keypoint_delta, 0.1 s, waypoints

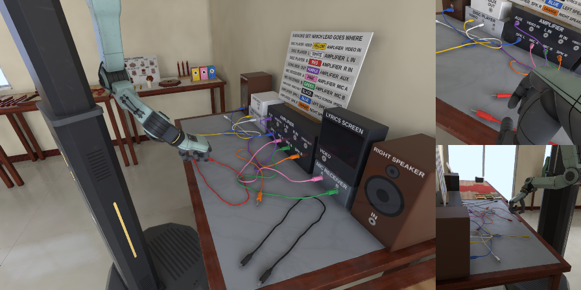R -117 475 744, -9 96 28, 95 0 31, 9, tips 22 36 129, 24 76 130, 7 52 90, -13 48 80. Base. Camera 1310, -3 49 87, 100 6 0

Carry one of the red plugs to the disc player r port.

R489515529505500502496500499t500500500i500500500m501499500r500500500 B500500500
